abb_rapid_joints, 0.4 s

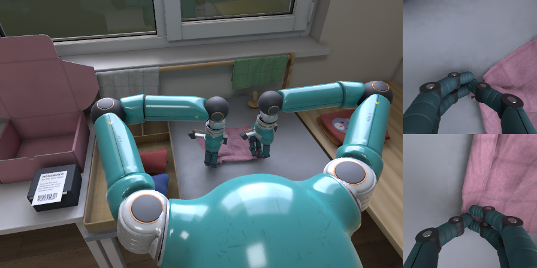R joints 125 76 -77 132 96 -85 75, 422 -157 20, 9 -1 -100, 98 17 9, 0, tips 0 -4 143, 12 8 146, -12 3 145. L joints 130 47 -78 118 -84 88 74, 420 11 21, 7 1 -100, 91 -42 6, 0, tips 0 4 143, 12 -3 145, -12 -6 146. Torso joints 262. Base. Camera -224 179 721, 74 -15 -65, -20 -98 0
T_ROB_R: MoveAbsJ [124.8,75.9,-77.4,132.4,95.8,-85.2,75.2], vmax, fine, tool0;
T_ROB_R: g_MoveTo 0.0;
T_ROB_R: Set_thumb [0.0,-4.5,143.2];
T_ROB_R: Set_index [11.5,7.5,146.2];
T_ROB_R: Set_middle [-11.5,3.0,144.8];
T_ROB_L: MoveAbsJ [129.8,47.3,-77.8,117.7,-84.4,88.1,74.4], vmax, fine, tool0;
T_ROB_L: g_MoveTo 0.0;
T_ROB_L: Set_thumb [0.0,3.7,143.1];
T_ROB_L: Set_index [11.5,-3.0,145.0];
T_ROB_L: Set_middle [-11.5,-6.4,145.5];
Set_torso [262.3];
Set_base [0.0,0.0,0.0];

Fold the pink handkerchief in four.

T_ROB_R: MoveAbsJ [124.7,76.3,-77.3,133.1,95.9,-85.2,75.5], vmax, fine, tool0;
T_ROB_R: g_MoveTo 5.5;
T_ROB_R: Set_thumb [0.0,-12.7,145.2];
T_ROB_R: Set_index [11.5,11.5,146.2];
T_ROB_R: Set_middle [-11.5,12.1,146.8];
T_ROB_L: MoveAbsJ [129.8,47.5,-77.7,118.6,-84.3,88.2,75.0], vmax, fine, tool0;
T_ROB_L: g_MoveTo 2.9;
T_ROB_L: Set_thumb [0.0,11.9,145.2];
T_ROB_L: Set_index [11.5,-11.1,147.0];
T_ROB_L: Set_middle [-11.5,-11.4,146.7];
